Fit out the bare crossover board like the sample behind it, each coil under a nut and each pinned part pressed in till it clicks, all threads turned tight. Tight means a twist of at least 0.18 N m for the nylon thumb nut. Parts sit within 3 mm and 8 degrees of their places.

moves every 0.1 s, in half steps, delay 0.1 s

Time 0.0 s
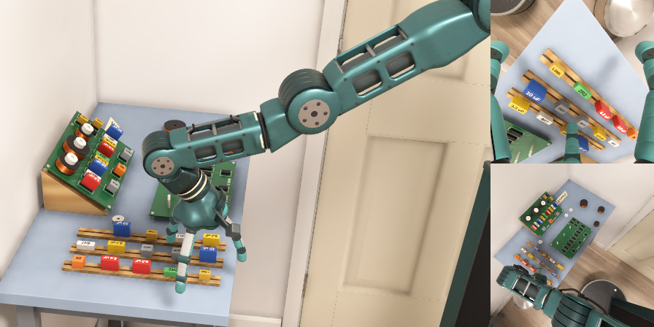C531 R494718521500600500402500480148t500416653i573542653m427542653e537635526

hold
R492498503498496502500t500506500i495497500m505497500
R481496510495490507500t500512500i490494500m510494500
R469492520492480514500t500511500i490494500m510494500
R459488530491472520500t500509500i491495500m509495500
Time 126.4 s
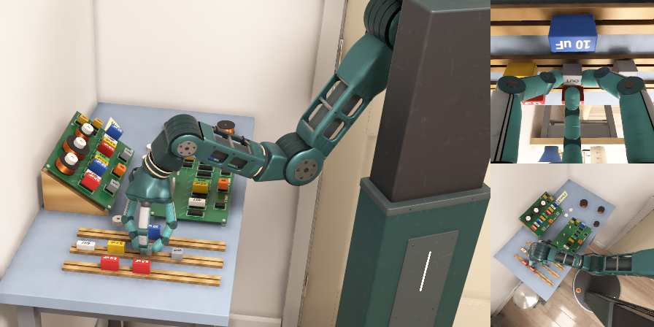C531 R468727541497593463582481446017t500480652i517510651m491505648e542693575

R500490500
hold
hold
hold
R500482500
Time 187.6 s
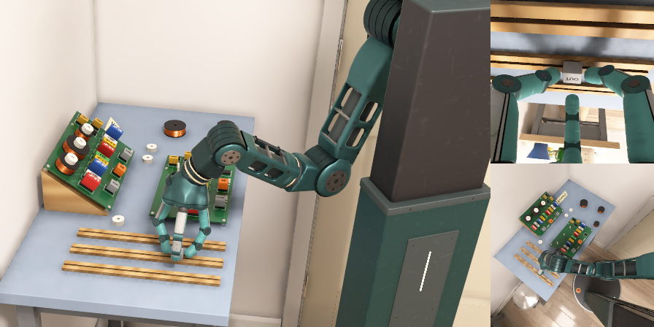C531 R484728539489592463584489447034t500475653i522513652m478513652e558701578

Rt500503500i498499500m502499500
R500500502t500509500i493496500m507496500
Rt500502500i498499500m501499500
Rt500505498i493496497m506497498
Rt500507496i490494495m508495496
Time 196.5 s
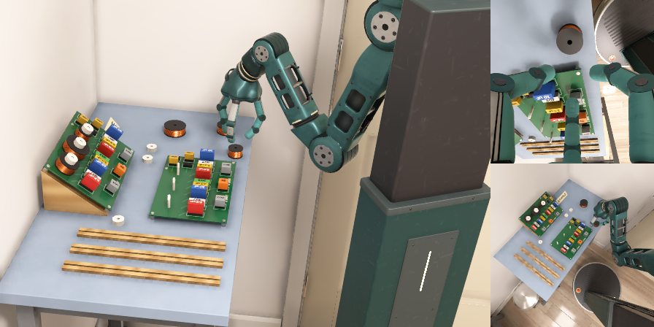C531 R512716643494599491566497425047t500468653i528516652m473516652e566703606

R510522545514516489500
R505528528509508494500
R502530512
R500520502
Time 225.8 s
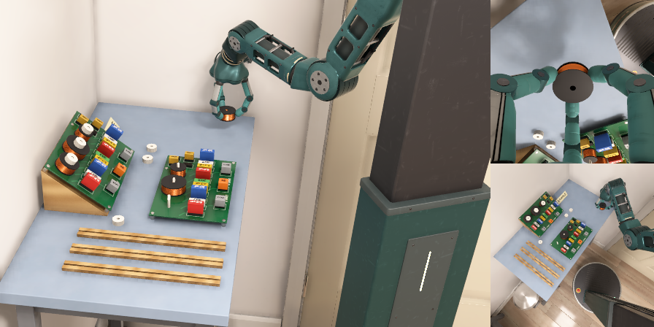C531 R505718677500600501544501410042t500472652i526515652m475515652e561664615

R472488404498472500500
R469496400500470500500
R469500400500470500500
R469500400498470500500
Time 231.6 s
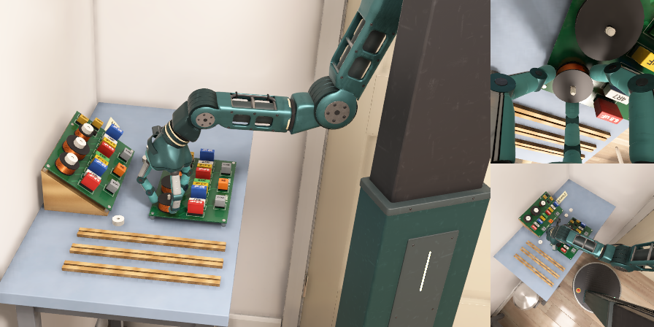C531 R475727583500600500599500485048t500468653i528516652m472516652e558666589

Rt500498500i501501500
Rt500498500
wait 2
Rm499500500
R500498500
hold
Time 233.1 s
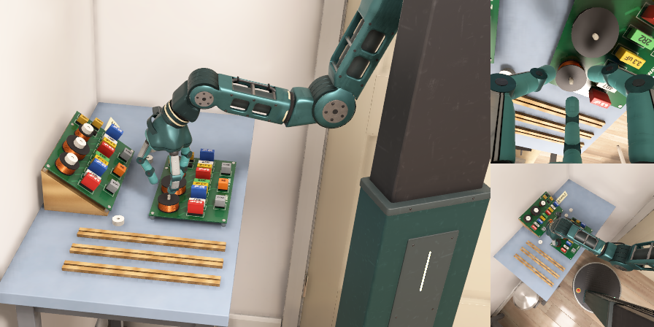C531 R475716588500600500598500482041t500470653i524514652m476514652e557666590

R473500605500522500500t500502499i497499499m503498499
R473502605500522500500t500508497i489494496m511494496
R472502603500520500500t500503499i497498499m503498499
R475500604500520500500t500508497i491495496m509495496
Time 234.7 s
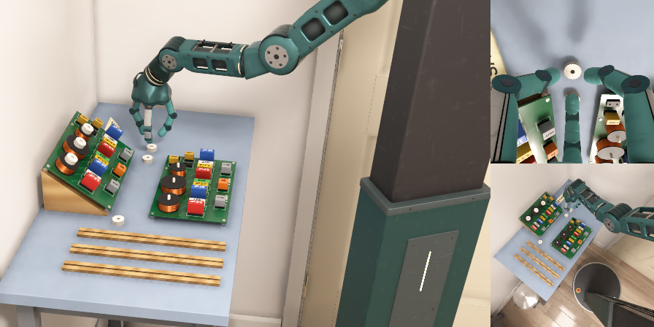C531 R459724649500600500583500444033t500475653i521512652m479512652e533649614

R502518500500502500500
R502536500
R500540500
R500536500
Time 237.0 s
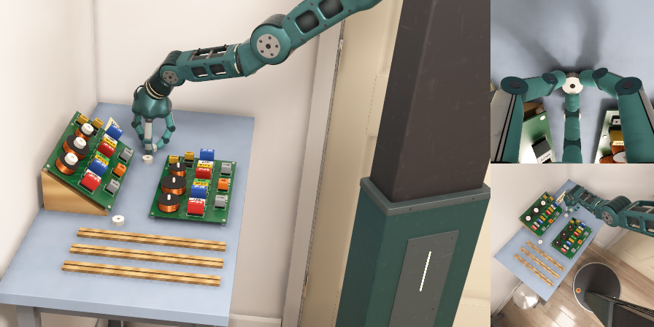C531 R460733649500600500582500443019t500483652i516509652m485509652e528644616

R500470500
R500450500
R503436495
R515442473500498500500
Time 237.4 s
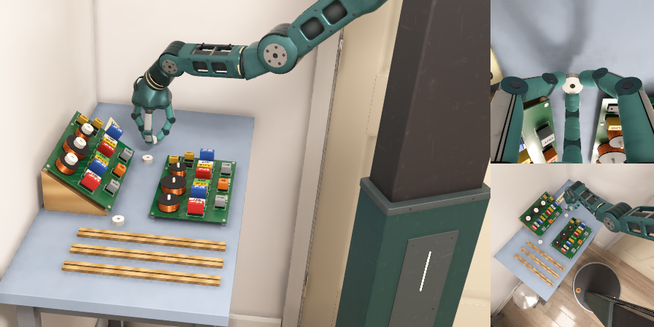C531 R460725649500600500582500443019t500483652i516509652m485509652e532648615

R533462447500494498500
R544482429500494498500
R548494418500494500500
R550500418500494500500
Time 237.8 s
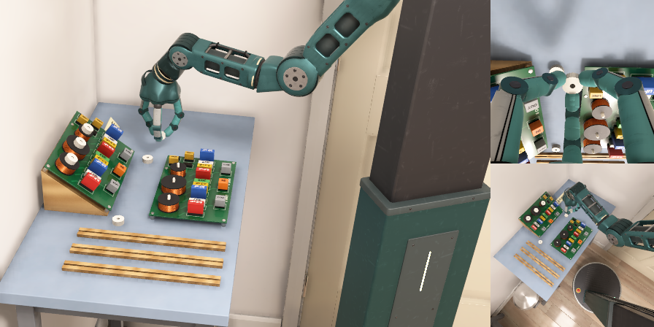C531 R467718637500600500584500446019t500483652i516509651m485509652e543658607

R548502420500494500500
R540502430500494498500
R534504443498496498500
R522510463
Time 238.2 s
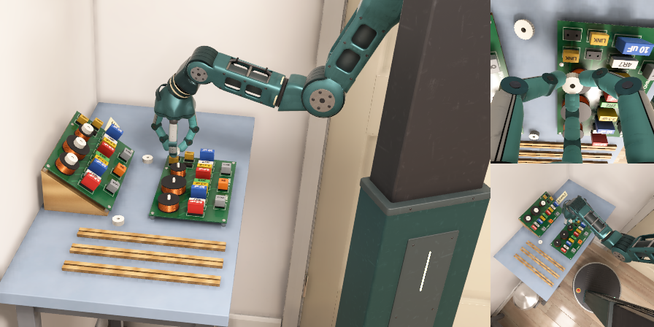C531 R476718620500600501587500450019t500483652i516509651m485509652e555665599

R511516482500498500500
R503512493
hold
hold
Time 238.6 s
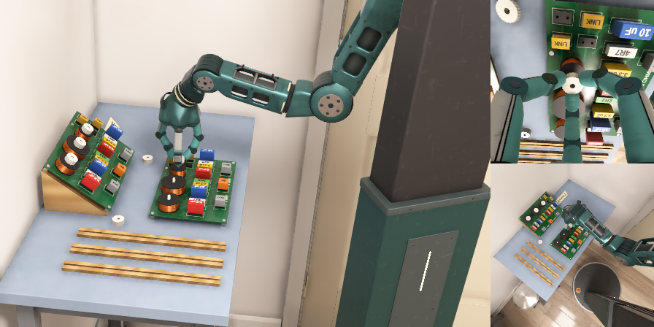C531 R479720617500600501587500451019t500483652i516509651m485509652e559666597

hold
R500504500
R500508500
R500510500
R500510500
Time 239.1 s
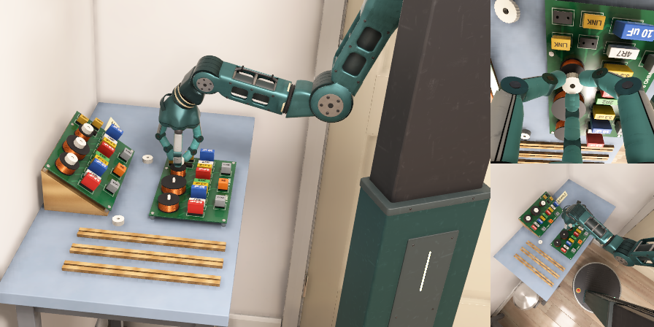C531 R478721617500600500587500451019t500483652i516509651m485509652e559666597

R500508500
R500506500
hold
hold
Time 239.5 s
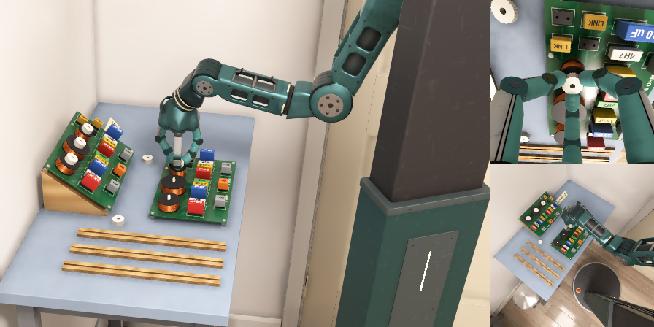C531 R478723617500600500587500451019t500483652i516509651m485509652e559666597

R500504500500516500500
R500504500500536500500
R502504500500566500500i487492493m513492493
R502504500500592500500
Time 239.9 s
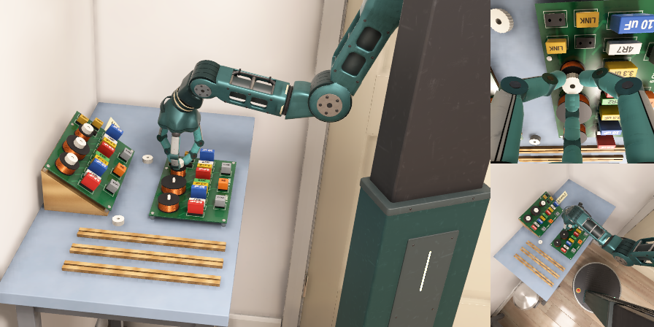C531 R478723617499600500577501436019t500483652i515509651m485509651e558666596

R500504500500606498500
R500504500500608498500
R500504500500608500500
R500504498502608500500
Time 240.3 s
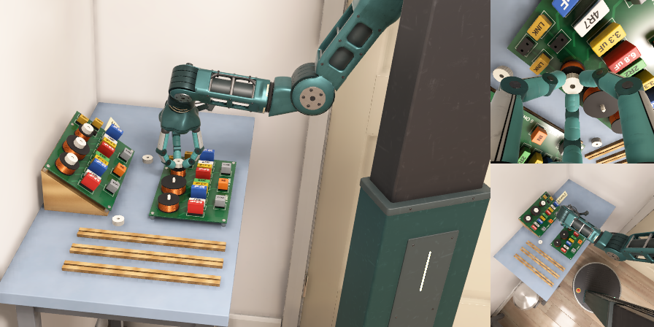C531 R478723617499600500511500401019t500483652i515509651m485509651e548662595

R500504498500608498500
R500504500500608498500
R500504500500608500500
R498504500500608500500
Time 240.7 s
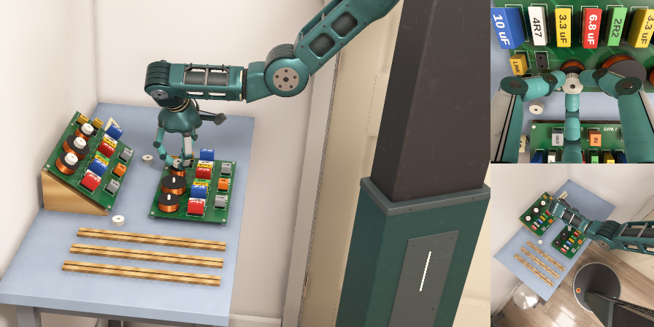C531 R478723617499600501436500423019t500483652i516509651m485509651e533653597

R498502500498608498500
R498502500498608500500
R498502500500608500500
R500502500500608500500
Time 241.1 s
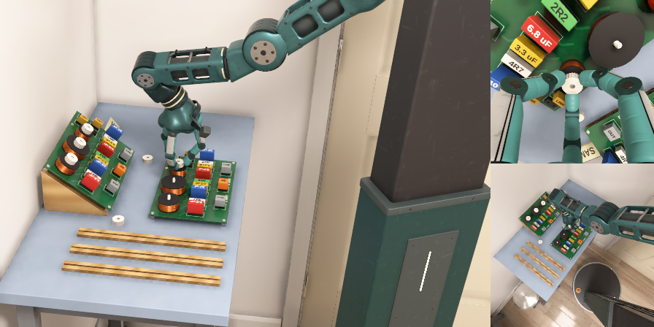C531 R478723616499600501400499491019t500483652i515509651m485509651e522642603

R500502500498608500500
R498502500498608500500
R498504502498608500500
R498504502498608502500
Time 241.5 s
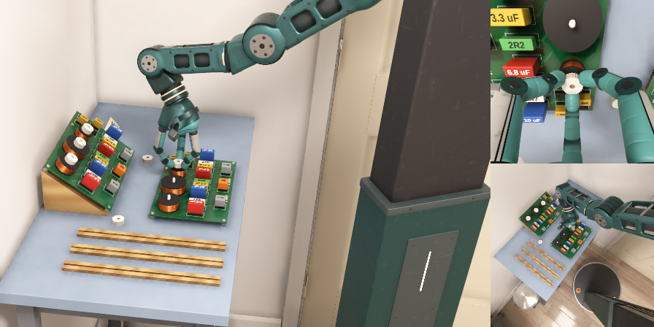C531 R478723616501600501424499565019t500483652i515509651m485509651e523641609

R500502502498608502500
R500502502498608502500
R500504502500608502500
R500504502500608502500
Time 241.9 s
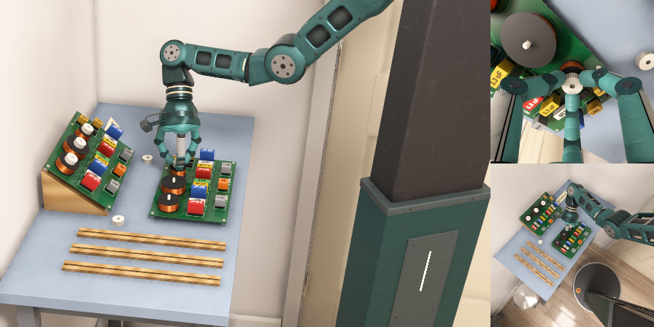C531 R478723616500600501493499600019t500483652i515509651m485509651e536652611

R500502502500608502500
R500502502498610502500
R500504502498608502500
R500502502500608502500t500508497i491494495m509494495
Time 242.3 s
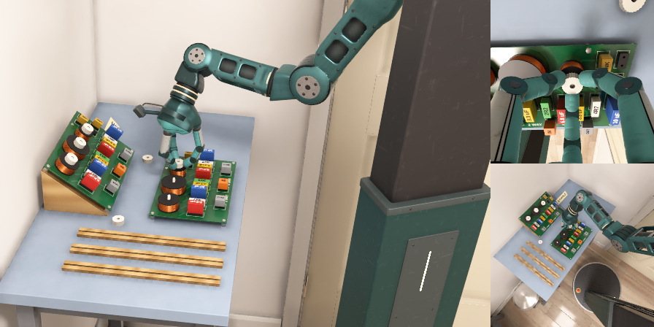C531 R478723616500600500566499575019t500483652i515509651m485509651e550661606

R502502500502608502500t500503499i497498499m503498499
R500502500500600502500t500499500i501500500m499500500
R500502500500564502500t500499500i501501500
R500502500500524502500t500498500i501501500m499501500
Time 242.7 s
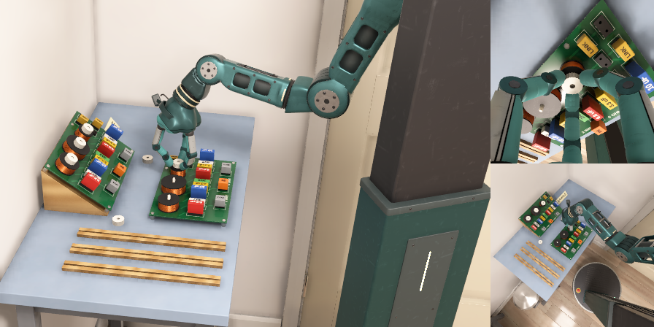C531 R478723616500600500599500511022t500481652i517510652m483510652e559666600

Rt500498500i502501500m498501500
hold
R500500500500496500500
R500500500500484500500t500498500
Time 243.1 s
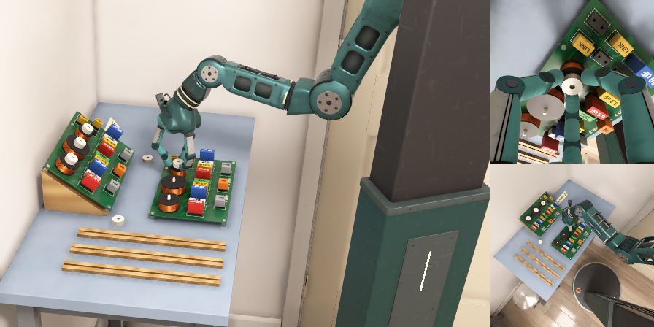C531 R478723617500600500600500507026t500479652i518511652m482511652e560666599

R500498500500466500500i501501500m499501500
R500498502502434498500
R500500502502404498500t500499500
R498500500500390500500
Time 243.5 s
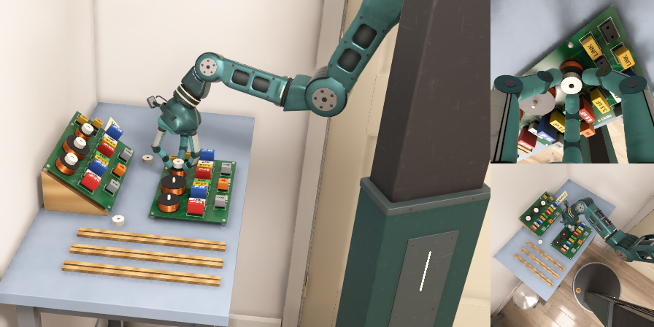C531 R479723617501600501591499542029t500477652i519511652m481511652e558665601

R498500500498388500500
R498498502498388500500
R498498502500388500500
R500500500500390498500
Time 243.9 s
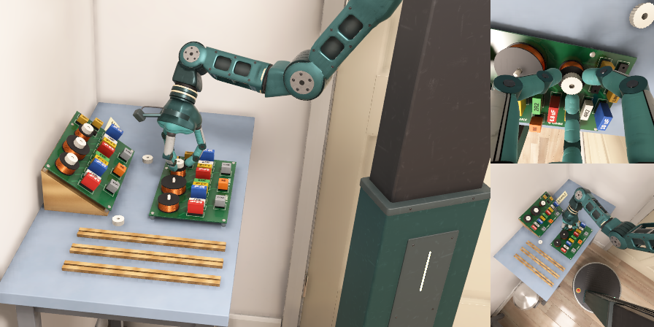C531 R478723617499600501530499595029t500477652i520511652m480511652e547660608

R500500498500388498500
R498498498500388498500
R498498500500388498500
R500500500500388500500
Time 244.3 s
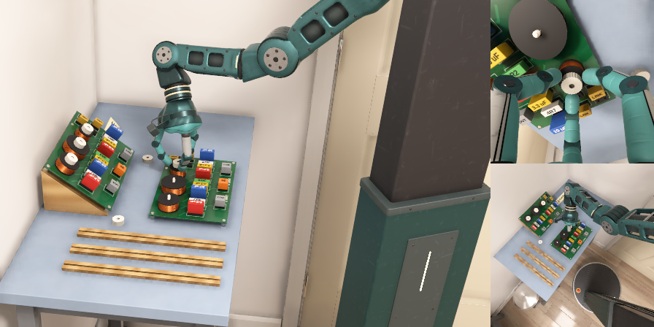C531 R478723617500600501449499586029t500477652i520511652m480511652e532649611

R502500498500388500500
R500498498500390498500
R500498498502390498500
R500500498502388500500
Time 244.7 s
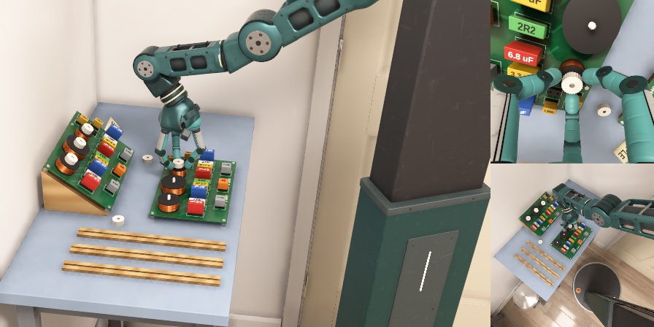C531 R478723617500600500402500521029t500477652i520511652m480511652e521639608

R502502498500388500500
R502500500500388500500
R502500500502388500500
R502500500502388500500
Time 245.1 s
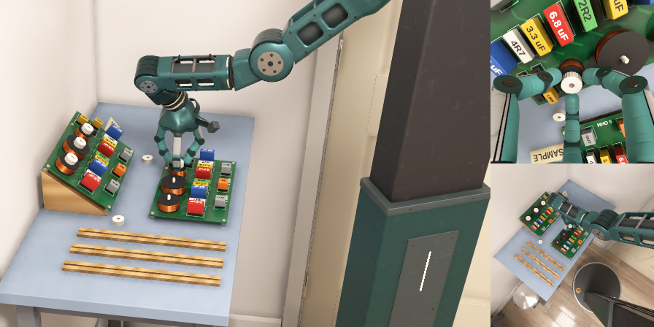C531 R478723617499600500419499441029t500477652i520511652m480511652e526646600

R502500500502388500500
R502500500502388498500
R502500500502388498500
R502500500500390500500
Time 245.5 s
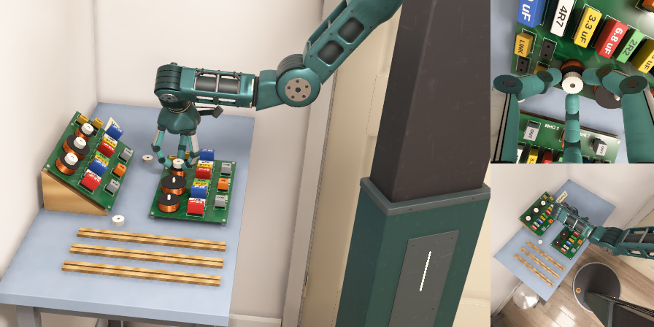C531 R478723616500600500490500401029t500477652i520511652m480511652e540658595

R502502500500390500500
R502502502500388500500
R502500502500394500500t500502500i499499500m501499500
R500500502500420502500t500504500i497498500m503498500
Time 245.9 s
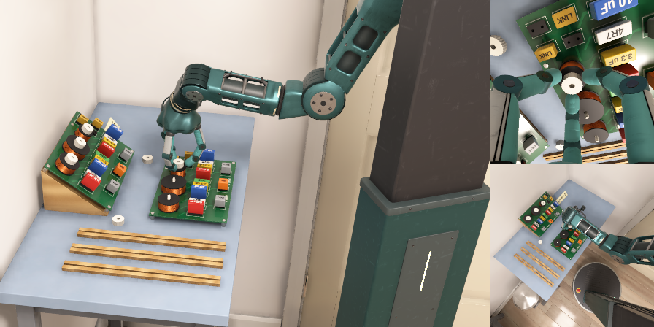C531 R479723616501600500566500425029t500477652i520511652m480511652e554664595

R498500502500450502500i497498501
R500500500500476500500t500504500i497498500m503498500
R500500500500498500500t500504500i496498500m499500500
R502502500500544500500t500502499i496498498m503498499
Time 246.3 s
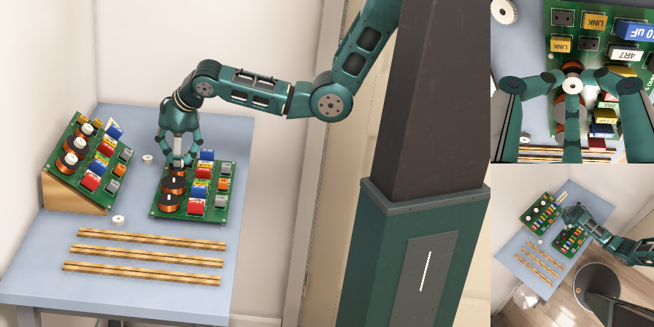C531 R478723616500600501587501450023t500481652i517510653m483510652e559666597

R502502500500586500500t500506497i491495496m509495496
R502502498500606500500t500510494i486492492m515491492
R500500498500610500500t500511495
R498500500500610500500
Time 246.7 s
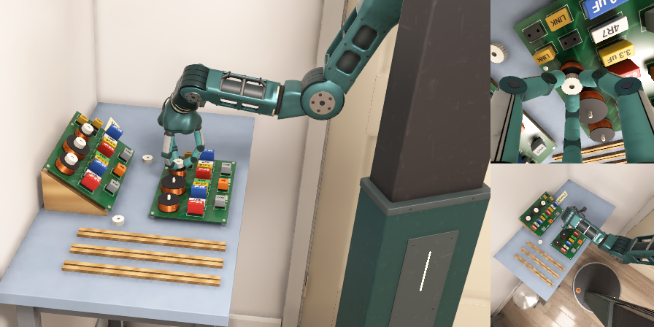C531 R479723616500600500542501409020t500482652i515509652m484509652e553664595

R498498500500610500500
R500498500500610500500
R498498500500610500500
R498498500500610500500
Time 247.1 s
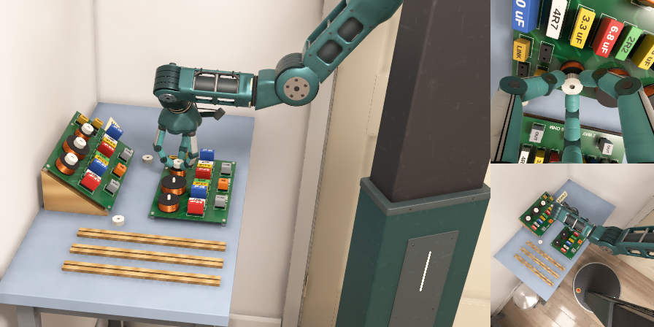C531 R479723616499600501462500407020t500482652i515509652m484509651e539657595

R498498500500610500500
R498498500498610500500
R498498500498610500500
R498498500498610500500
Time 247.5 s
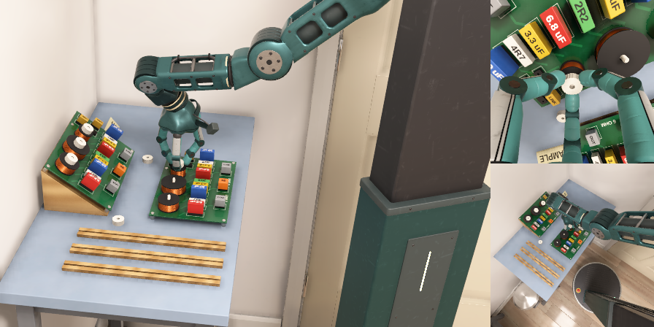C531 R479723616500600501407500464020t500482652i515509652m484509651e525646600

R498498502500608502500
R500498502500608502500
R500498502500610502500
R498498502498610502500
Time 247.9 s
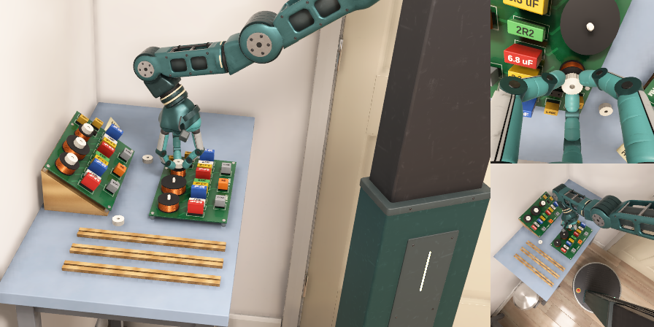C531 R478723616500600501410499543020t500482652i515509652m484509651e521640607

R500498502498608502500
R500498502500608502500
R500498502500610502500
R500498502498610502500
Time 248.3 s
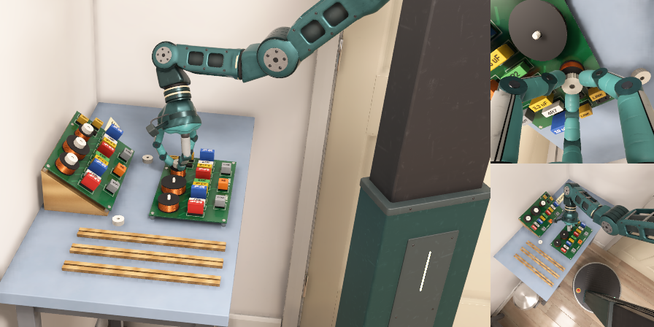C531 R478723616500600501469499595020t500482652i515509652m484509651e532649611

R500498502500610502500
R500498502500610502500
R502498502500610502500i488493494m512492494
R502498500500610502500t500511495m512492494
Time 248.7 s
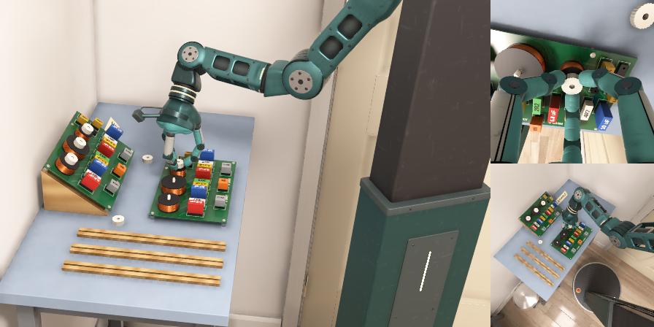C531 R478723617500600500549499587020t500482652i515509652m484509651e546659608

R502498500500608502500t500508496i491494495m509494495
R502498500502608502500t500503499i497498498m503498498
R502498500502602502500t500499500i500500499m500500499
R500498500500564502500t500499500i501501500m499501500
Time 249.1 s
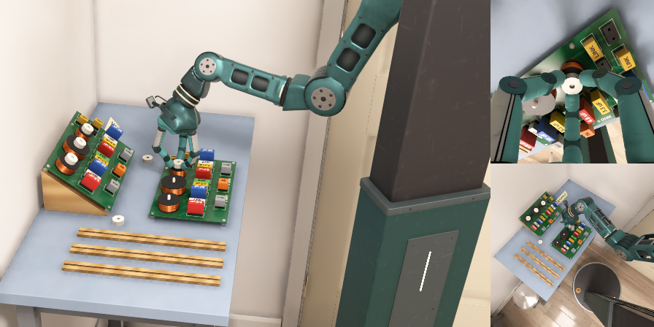C531 R478723617500600500597500525021t500481652i516509652m483510652e557665602

Rt500498500i501501500m499501500
R500500500500504500500t500498500i501501500m499501500
hold
hold
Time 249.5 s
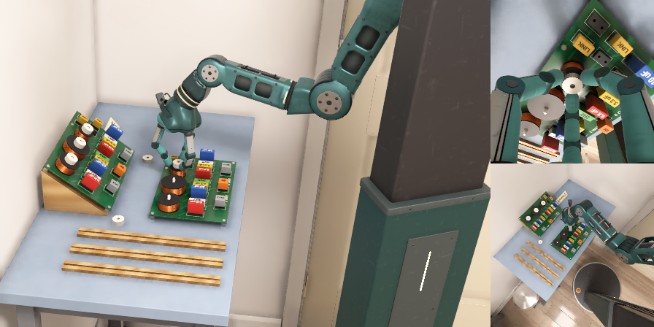C531 R478723617499600500600501506026t500479652i518510652m481511652e560666600

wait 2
R502500500t500499500i501501500
R504500499m499500500
Rt500499500i502501500
Rt500499500
